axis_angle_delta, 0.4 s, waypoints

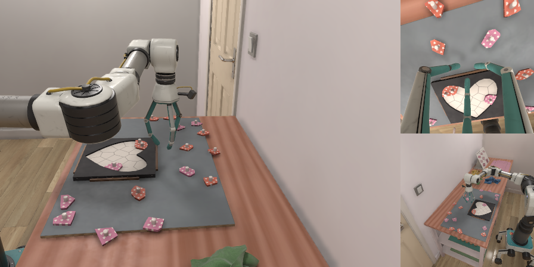R 643 -56 73, 0 1 -100, -80 -60 0, 41, tips 0 -27 200, 23 13 200, -23 14 200. Base. Camera 456 -969 535, 29 86 -42, 95 -30 4

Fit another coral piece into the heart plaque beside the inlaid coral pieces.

position: 9.0 -15.4 -0.1; rotation: -0.01 0.00 -1.00 23.9; gripper: 4.1; thumb: 0.0 0.1 0.0; index: 0.0 0.0 0.0; middle: 0.0 0.0 0.0
base: 0.0 0.0 0.0
